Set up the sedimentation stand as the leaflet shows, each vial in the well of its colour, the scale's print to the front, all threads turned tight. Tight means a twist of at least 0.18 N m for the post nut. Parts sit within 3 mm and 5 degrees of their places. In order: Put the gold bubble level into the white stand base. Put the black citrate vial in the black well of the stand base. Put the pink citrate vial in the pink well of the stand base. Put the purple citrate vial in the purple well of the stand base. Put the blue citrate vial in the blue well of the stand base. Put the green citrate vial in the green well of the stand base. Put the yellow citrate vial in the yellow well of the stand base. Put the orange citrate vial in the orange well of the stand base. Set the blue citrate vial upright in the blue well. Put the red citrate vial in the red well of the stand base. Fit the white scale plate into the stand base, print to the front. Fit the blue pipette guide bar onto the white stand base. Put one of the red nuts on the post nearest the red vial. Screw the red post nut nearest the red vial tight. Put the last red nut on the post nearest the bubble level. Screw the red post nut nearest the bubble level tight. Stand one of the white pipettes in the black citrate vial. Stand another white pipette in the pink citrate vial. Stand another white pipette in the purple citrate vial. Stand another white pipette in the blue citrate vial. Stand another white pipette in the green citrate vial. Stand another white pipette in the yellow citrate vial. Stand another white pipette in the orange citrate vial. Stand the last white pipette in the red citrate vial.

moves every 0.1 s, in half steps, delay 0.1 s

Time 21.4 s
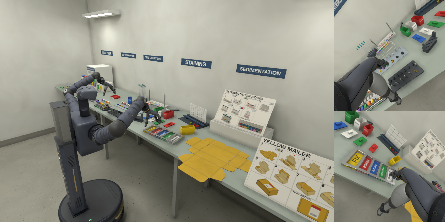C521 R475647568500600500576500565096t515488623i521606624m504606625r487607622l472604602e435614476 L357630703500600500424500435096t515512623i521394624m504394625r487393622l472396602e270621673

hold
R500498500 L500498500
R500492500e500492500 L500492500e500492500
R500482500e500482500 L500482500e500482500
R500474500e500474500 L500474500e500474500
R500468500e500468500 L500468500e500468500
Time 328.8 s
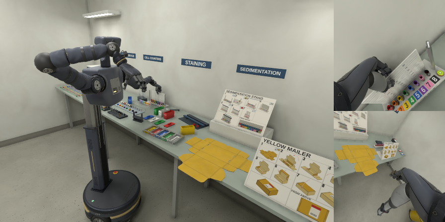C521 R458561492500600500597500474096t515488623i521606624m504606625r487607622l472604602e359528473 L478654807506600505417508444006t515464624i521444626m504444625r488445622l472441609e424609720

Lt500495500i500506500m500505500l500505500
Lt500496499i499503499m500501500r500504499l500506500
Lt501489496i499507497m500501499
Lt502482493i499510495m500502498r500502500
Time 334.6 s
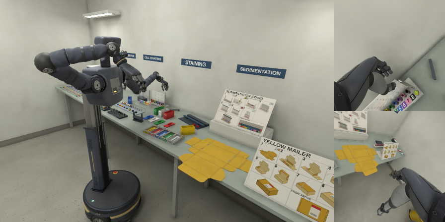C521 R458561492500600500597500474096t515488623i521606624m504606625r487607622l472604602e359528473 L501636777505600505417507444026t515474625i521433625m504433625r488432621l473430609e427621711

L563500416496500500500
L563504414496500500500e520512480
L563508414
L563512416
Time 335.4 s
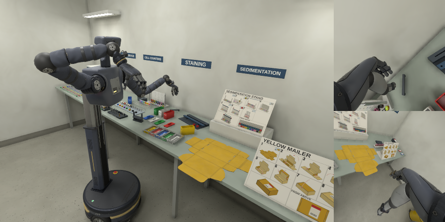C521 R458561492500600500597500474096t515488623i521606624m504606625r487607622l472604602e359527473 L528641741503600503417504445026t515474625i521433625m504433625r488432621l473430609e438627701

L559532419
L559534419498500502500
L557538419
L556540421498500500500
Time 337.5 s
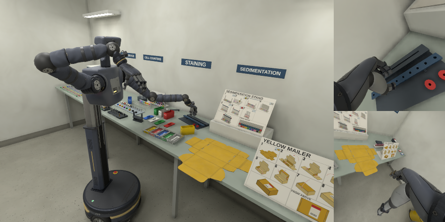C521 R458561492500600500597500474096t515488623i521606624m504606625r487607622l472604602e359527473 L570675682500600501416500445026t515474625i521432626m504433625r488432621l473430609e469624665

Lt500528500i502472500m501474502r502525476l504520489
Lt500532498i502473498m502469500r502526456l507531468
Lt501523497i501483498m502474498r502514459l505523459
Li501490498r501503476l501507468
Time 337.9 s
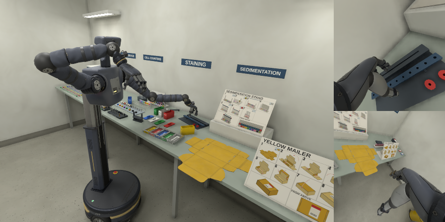C521 R458561492500600500597500474096t515488623i521606624m504606625r487607622l472604602e359527473 L570675683500600500416500445088t515505625i523401626m505403627r490461585l479459586e469624665

Lt500504499r500499492l500500486
Lr500500498l501500496
Lr500499496l500500496
L500498502t500496501i500507501m500504500
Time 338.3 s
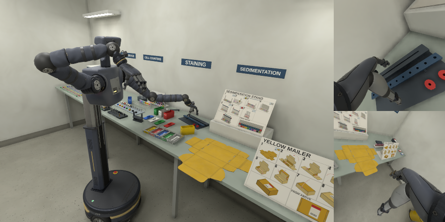C521 R458561492500600500597500474096t515488623i521606624m504606625r487607622l472604602e359527473 L570675682500600501416500445096t515512623i524395624m506394625r490461570l479462563e469624665

L503488506t500488501i500515501m500512500
L507476509i500514501m500512500
L516466503t500487500i500511500m500512500
L526466494t500488500i500511500m500512500
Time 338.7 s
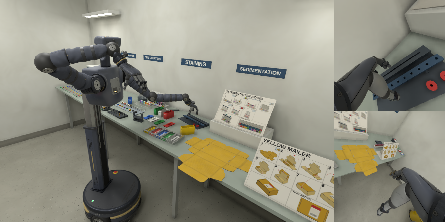C521 R458561492500600500597500474096t515488623i521606624m504606625r487607622l472604602e359527473 L571672684500600500416500445079t515501624i524410626m506405625r490460566l478461560e470622665

L517492487t500487500i500511500m500512500
L501522486t500487500i500511500m500512500
L484534495t500489500i500511500m500512500
L476528506t500490500i500506500m500511500
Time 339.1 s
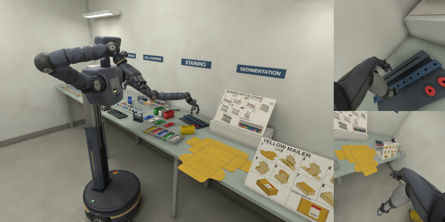C521 R458561492500600500597500474096t515488623i521606624m504606625r487607622l472604602e359527473 L573672681500600500416500445048t515485624i524424626m506421625r490460566l478461560e471621664

L481518510t500498500i500504500m500505500
Lt500498500m500503500
L498500500i500502500
Lt500492499i500505499m500505499r500500498l500500498
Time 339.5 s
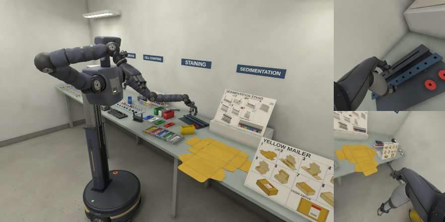C521 R458560492500600500597500474096t515488623i521606624m504606625r487607622l472604602e359527473 L570675683500600500416500445035t515479624i524429626m506429625r490460566l478461560e469624665

Lt500498500i500501500m500502500r500500499l501500500
Li500498500m500499500
Li500497500r500500501l500500501
hold
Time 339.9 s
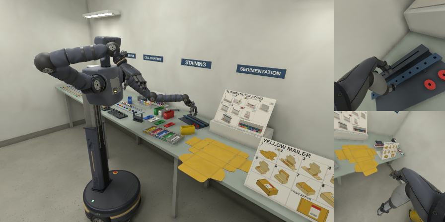C521 R458561492500600500597500474096t515488623i521606624m504606625r487607622l472604602e359527473 L570675682500600501416500445031t515476624i524430625m506430625r490460566l479461559e469624665

hold
L500512500
L500526500
L500538500498500498500
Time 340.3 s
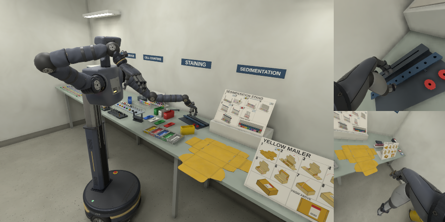C521 R458561492500600500597500474096t515488623i521606624m504606625r487607622l472604602e359527473 L570678682500600500416500445033t515477624i524429625m506429625r490460566l479461560e469624664

L500544502
L500540502
L500528500
L500514500
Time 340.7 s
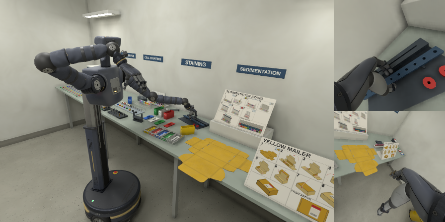C521 R458561492500600500597500474096t515488623i521606624m504606625r487607622l472604602e359527473 L570686683500600499416500445033t515477624i524429625m506429625r490460566l479461560e470623664

hold
hold
L500502500
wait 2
Lt500495500i500504500m500504500
hold
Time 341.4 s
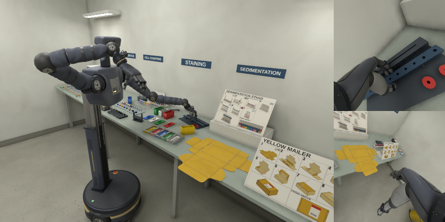C521 R458561492500600500597500474096t515488623i521606624m504606625r487607622l472604602e359527473 L570687683501600500416500445032t515477624i524430625m506430625r490460566l479461560e470623663

Lt500495500i500505500m500504500
Lt500496500i500505500m500504500
Lt500501500i500505500m500499500
Lt500495498i500502499m500502499
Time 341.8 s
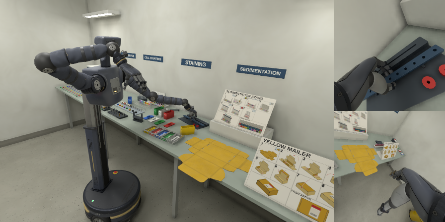C521 R458561492500600500597500474096t515488623i521606624m504606625r487607622l472604602e359527473 L570687682501600500416500445024t515473625i524435626m506434625r490460566l479461560e470623663

Lt501486496i499504498m500505498r500500497l501499498
Lt502478493i498508497m500509497
Lt502479493i498509497m500509496r500500497l501500497
Lt502480494i499510497m499510496r500500497l500500497
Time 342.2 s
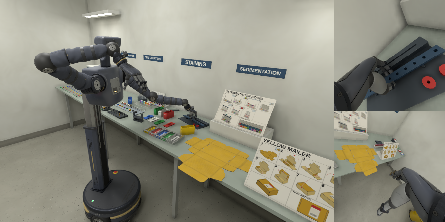C521 R458561492500600500597500474096t515488623i521606624m504606625r487607622l472604602e359527473 L570687683501600500416500445021t515471624i523435625m507435625r490460564l479460558e470623663

hold
L500498500r500500497l500500498
L500490500r500500497l500499498
L500474500
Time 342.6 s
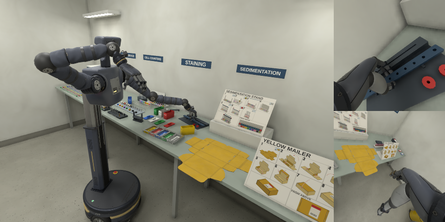C521 R458561492500600500597500474096t515488623i521606624m504606625r487607622l472604602e359527473 L570687682501600500416500445021t515471624i524435625m506435625r491460560l479460555e470623664

L498464502r499499498l500499498
L495462506
L483460517
L467452533r500499498l500499498
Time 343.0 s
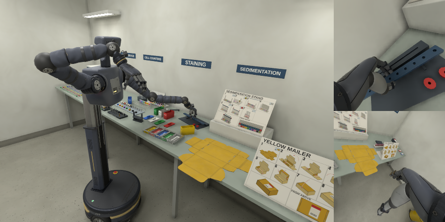C521 R458561492500600500597500474096t515488623i521606624m504606625r487607622l472604602e359527473 L569679683501600500416500445021t515471624i524435625m506435625r490459558l478459553e467626666

L452446548500498502500
L439442559500496502500
L433442566500496500500r500498499
L430444568500496500500
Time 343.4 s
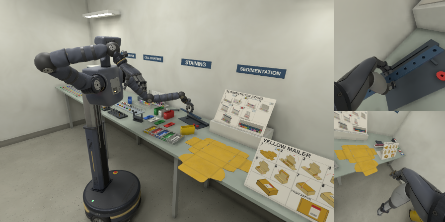C521 R458561492500600500597500474096t515488623i521606624m504606625r487607622l472604602e359527473 L558668694500600500418500443021t515471624i524435625m506435625r490459556l478458551e456632675

L430448570500496502500
L428452570500494502500
L426456573500494502500
L424460573500494502500
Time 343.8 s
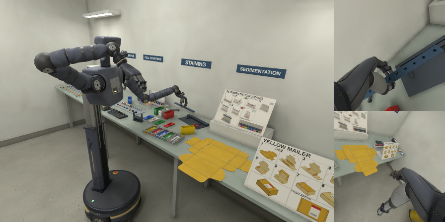C521 R458561492500600500597500474096t515488623i521606624m504606625r487607622l472604602e359527473 L543657709500600500420500440021t515471624i524435625m506435625r490457555l478458551e446634685

L422462573500494502500
L422466573502494502500
L422470571502496502500
L420472571500494500500
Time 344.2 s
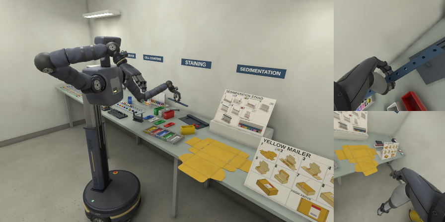C521 R458561492500600500597500474096t515488623i521606624m504606625r487607622l472604602e359527473 L526649725499600501422500437021t515471624i524435625m506435625r490457555l478458551e434635693

L418476571500494500500
L416480571500496502500
L415484567500496502500
L417488563500496502500
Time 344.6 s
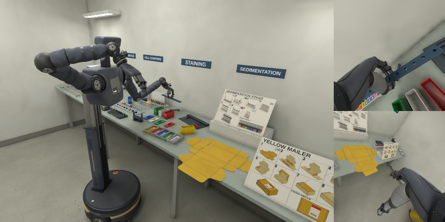C521 R458561492500600500597500474096t515488623i521606624m504606625r487607622l472604602e359527473 L508644740499600501424500435021t515471624i524435625m506435625r490457555l478458551e423635698

L430492552
L449494536502498500500
L470498521
L489498509
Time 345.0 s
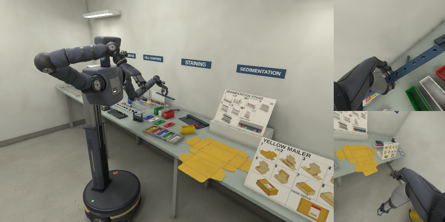C521 R458561492500600500597500474096t515488623i521606624m504606625r487607622l472604602e359527473 L494643750499600502426501433021t515471624i524435625m506435625r490457555l478458551e416635700

L498498502500500502500
hold
hold
R500496500 L500494500e496492504
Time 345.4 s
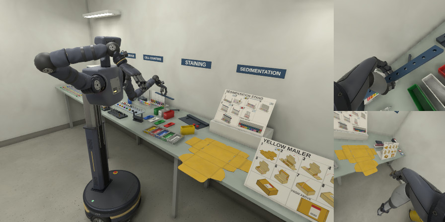C521 R458561492500600500597500474096t515488623i521606624m504606625r487607622l472604602e359527473 L494643750499600502426500433021t515471624i524435625m506435625r490457555l478458551e416635700

R500482500e500482500 L500482500e496480504
R500466500e500466500 L500466500e498466502
R498454500e500456502 L500454500e500456502
R498448500e500452502 L500446500e502454504
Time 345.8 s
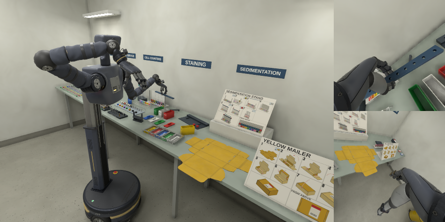C521 R458555492500600500597500474096t515488623i521606624m504606625r487607622l472604602e359521473 L494638750498600502426500433021t515471624i524435625m506435625r490457555l478458551e415628701

R500450500e500454502 L500448498e502456502
R500456500e500458500 L500454498e500458500
R500468498e500464496 L500468500e498462496
R500484498e500476496 L500484500e496474494
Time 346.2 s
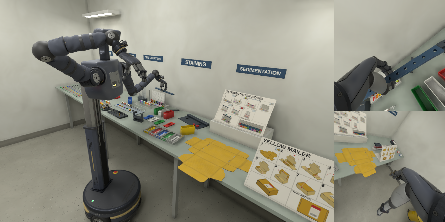C521 R458545492500600500597500474096t515488623i521606624m504606625r487607622l472604602e359512473 L494627750499600502426500433021t515471624i524435625m506435625r490457555l478458551e416619701

hold
hold
hold
hold
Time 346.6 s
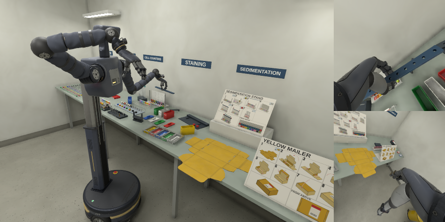C521 R458544492500600500597500474096t515488623i521606624m504606625r487607622l472604602e359511473 L494627750498600502426500433021t515471624i524435625m506435625r490457555l478458551e415618700

L495494512
L490490529
L482490552
L476492570
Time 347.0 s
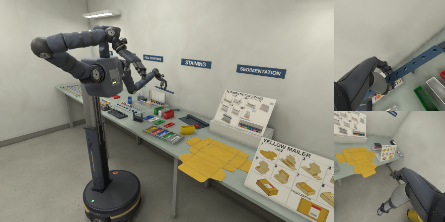C521 R458544492500600500597500474096t515488623i521606624m504606625r487607622l472604602e359511473 L492625754499600502426500433021t515471624i524435625m506435625r490457555l478458551e415616703

L471492585
L470494593500498500500
L466500593502492500500
L463508589502486500500
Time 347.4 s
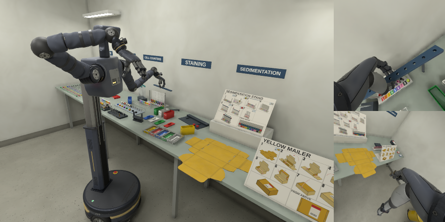C521 R458544492500600500597500474096t515488623i521606624m504606625r487607622l472604602e359511473 L486624773498600501426500432021t515471624i524435625m506435625r490457555l478458551e416610709

L463518585502488500500
L461526586
L461532584502498502500
L463532579
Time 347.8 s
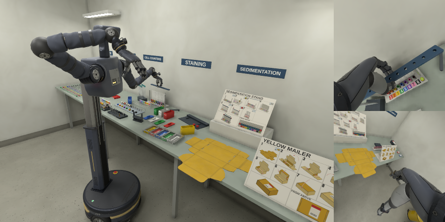C521 R458544492500600500597500474096t515488623i521606624m504606625r487607622l472604602e359511473 L478629791498600502431500428021t515471624i524435625m506435625r490457555l478458551e416604714

L470526567502498500500
L478520550
L486520527
L495520510
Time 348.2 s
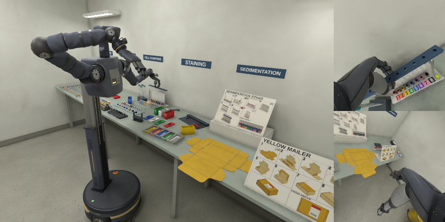C521 R458544492500600500597500474096t515488623i521606624m504606625r487607622l472604602e359511473 L472634805498600502431500427021t515471624i524435625m506435625r490457555l478458551e418598718

L498514502
L500506500t501481494m500510496
hold
hold
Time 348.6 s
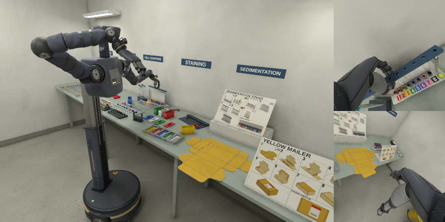C521 R458544492500600500597500474096t515488623i521606624m504606625r487607622l472604602e359511473 L472637805498600502432500427021t515471624i524435625m506435625r490457555l478458551e418598718

hold
hold
hold
L500500500
L500504500
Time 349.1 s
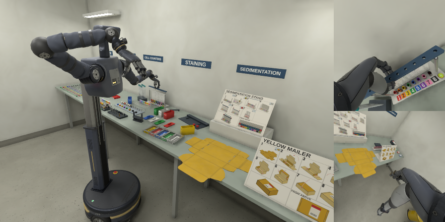C521 R458544492500600500597500474096t515488623i521606624m504606625r487607622l472604602e359511473 L472637805498600502432500427021t515471624i524435625m506435625r490457555l478458551e418598718

L500508500498500498500
L500510500
L500508500
L498508500
